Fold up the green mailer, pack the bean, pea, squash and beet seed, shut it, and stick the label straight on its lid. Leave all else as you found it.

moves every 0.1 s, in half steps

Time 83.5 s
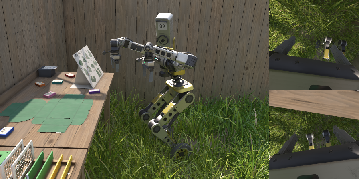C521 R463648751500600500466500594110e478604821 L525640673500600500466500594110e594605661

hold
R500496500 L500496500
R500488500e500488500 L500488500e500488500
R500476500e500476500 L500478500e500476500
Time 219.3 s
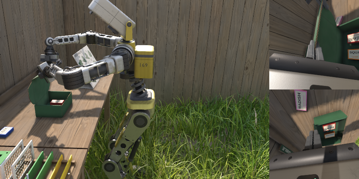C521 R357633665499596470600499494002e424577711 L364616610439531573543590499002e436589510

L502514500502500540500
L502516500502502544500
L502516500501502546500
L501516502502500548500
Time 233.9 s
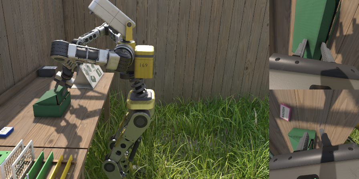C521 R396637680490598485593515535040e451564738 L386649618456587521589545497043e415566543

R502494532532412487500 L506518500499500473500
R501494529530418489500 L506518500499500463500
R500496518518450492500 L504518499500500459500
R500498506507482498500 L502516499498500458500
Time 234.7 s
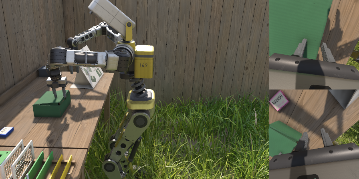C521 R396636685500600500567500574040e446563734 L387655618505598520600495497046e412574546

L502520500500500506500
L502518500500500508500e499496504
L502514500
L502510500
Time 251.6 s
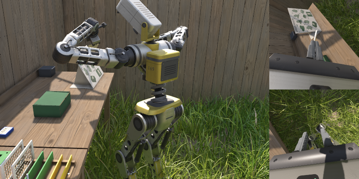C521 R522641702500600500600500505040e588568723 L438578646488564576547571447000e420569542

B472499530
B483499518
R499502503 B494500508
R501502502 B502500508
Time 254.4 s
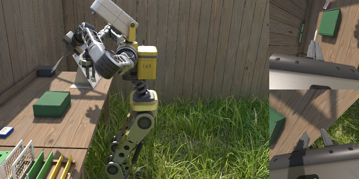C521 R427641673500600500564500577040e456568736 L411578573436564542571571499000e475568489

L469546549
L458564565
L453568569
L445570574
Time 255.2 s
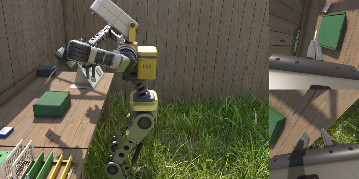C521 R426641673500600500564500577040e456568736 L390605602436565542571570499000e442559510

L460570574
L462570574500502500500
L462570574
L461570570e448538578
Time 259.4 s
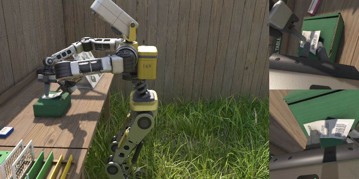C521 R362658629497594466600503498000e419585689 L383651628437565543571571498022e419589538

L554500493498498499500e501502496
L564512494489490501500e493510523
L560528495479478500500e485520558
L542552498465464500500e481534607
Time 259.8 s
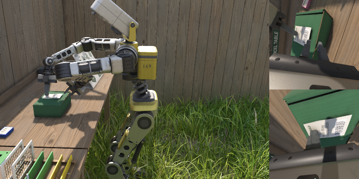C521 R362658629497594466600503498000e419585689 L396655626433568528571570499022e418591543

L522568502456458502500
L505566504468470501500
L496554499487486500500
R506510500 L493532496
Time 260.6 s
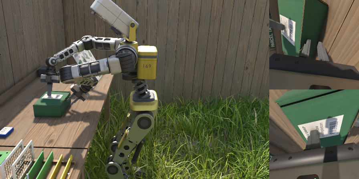C521 R367658629495594466600504497000e420583693 L398668627429571502571571499022e417601562

R552510499
R554510499
R554510499
R557510498
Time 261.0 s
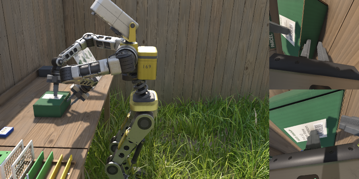C521 R376658629495594466600504497000e422579698 L398669627429571502571571499022e417601562

R551510498
R544508498
R535508500
R521508500
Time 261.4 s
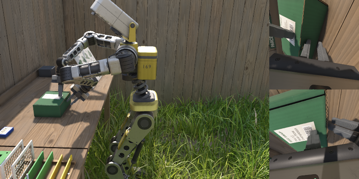C521 R384658629495594466600504497000e423577702 L398668627429571502571571499022e417601562

hold
hold
hold
R506474502 L509490478
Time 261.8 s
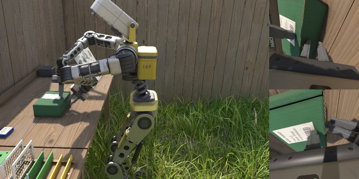C521 R385658629496594466600503498000e424576702 L398668626429571502571571499022e417601562

R507440510502496499540 L518476451501498498503e497476460
R507426542508482500500 L524466426504486487500e499468433
R515438577513466500500 L525462409509474476503e506468408
R517458605519454499500 L522460398513466469500e518470391
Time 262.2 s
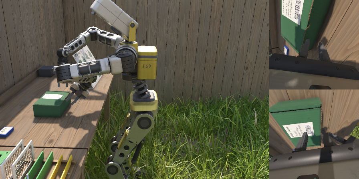C521 R387646638500596471599503511040e428569708 L402662612436577498576564508028e417595548

R519472618520448502500 L519456393515460465504e530468384
R521480621522446504500 L511454391515458463500e543464381
R519480620521448506500 L502452392517458463503
R518480616519450508500 L489450397518458461500
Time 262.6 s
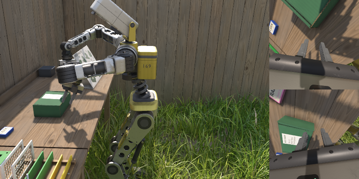C521 R391640663505599487588502548040e437566720 L404652589460591492583540538035e426588522

R518482609518452509500 L475450401516458461503
R516486596516458509500e548492541 L460450409515460463500
R512488579512466508500 L454450416514462467500
R507492546507480504500 L455456426513466470500
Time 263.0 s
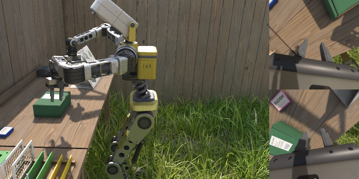C521 R395636685500600499567501574040e448565730 L395639567491600497573508568038e438582508

R503498518504492501500 L464466444511474476500
L479480467506486487500
L493494488501494496503
L500500500
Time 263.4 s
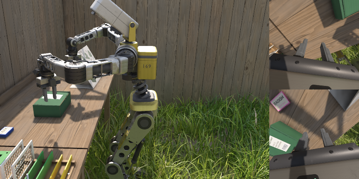C521 R395636686500600500566500575040e449566731 L391636561500600501566499575041e439581506

hold
hold
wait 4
L498502501
hold
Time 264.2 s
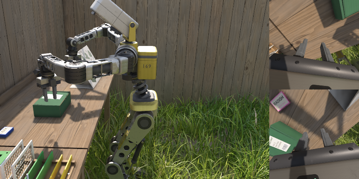C521 R395636686500600500566500575040e449566731 L391636561500600501566500575041e439581506

hold
hold
hold
hold
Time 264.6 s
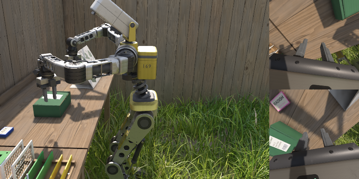C521 R395636686500600500566500575040e449566731 L391636561500600501566500575041e439582506

hold
hold
hold
hold
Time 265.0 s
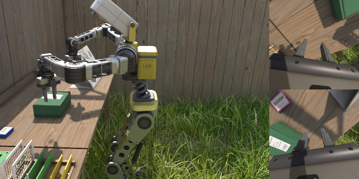C521 R395636686500600500566500575040e449566731 L391636561500600501566500575041e439582506

done
